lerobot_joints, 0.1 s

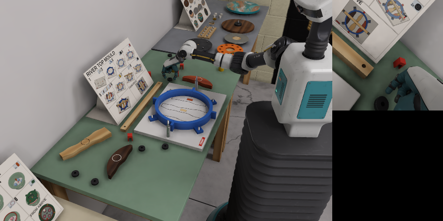R joints 24 49 62 49 -56 -9, 490 -628 25, 0 0 -100, 97 -23 0, 26, tips 15 18 124, 15 75 126, 6 44 74, -10 41 66, -21 39 59. Torso joints 371. Base. Camera 442 907 970, 4 -79 -61, -100 -4 -1
{"j1.pos": 24.3, "j2.pos": 48.8, "j3.pos": 61.8, "j4.pos": 49.4, "j5.pos": -56.4, "j6.pos": -9.0, "grip.pos": 28, "thumb_x.pos": 15.2, "thumb_y.pos": 18.0, "thumb_z.pos": 124.3, "index_x.pos": 15.4, "index_y.pos": 75.3, "index_z.pos": 125.5, "middle_x.pos": 6.1, "middle_y.pos": 43.5, "middle_z.pos": 74.3, "ring_x.pos": -9.9, "ring_y.pos": 40.5, "ring_z.pos": 66.3, "little_x.pos": -21.2, "little_y.pos": 39.2, "little_z.pos": 59.5, "t1.pos": 371.2, "forward.pos": 0.0, "left.pos": 0.0, "turn_left.pos": 0.0}

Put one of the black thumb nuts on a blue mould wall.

{"j1.pos": 24.6, "j2.pos": 48.2, "j3.pos": 60.6, "j4.pos": 49.3, "j5.pos": -55.7, "j6.pos": -9.9, "grip.pos": 28, "thumb_x.pos": 15.4, "thumb_y.pos": 17.7, "thumb_z.pos": 124.3, "index_x.pos": 15.3, "index_y.pos": 75.5, "index_z.pos": 125.5, "middle_x.pos": 6.1, "middle_y.pos": 43.5, "middle_z.pos": 74.4, "ring_x.pos": -10.0, "ring_y.pos": 40.6, "ring_z.pos": 66.5, "little_x.pos": -20.5, "little_y.pos": 38.8, "little_z.pos": 59.5, "t1.pos": 371.2, "forward.pos": -0.2, "left.pos": 0.1, "turn_left.pos": 0.0}
